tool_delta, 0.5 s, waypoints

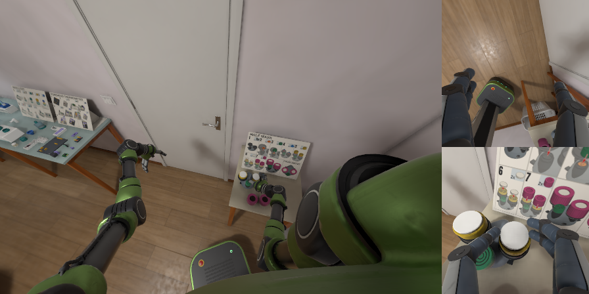R 247 925 470, 0 56 83, 98 -15 10, 45, tips 0 -34 145, 12 27 147, -12 29 147. L -419 802 507, -1 100 4, 63 -3 78, 126, tips 0 75 145, 12 -74 147, -12 -74 147. Base. Camera 1833, 0 79 62, 100 0 0

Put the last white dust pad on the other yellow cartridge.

R498500501500500500498t500502499i500500500m500498499 L500500500 B500500500
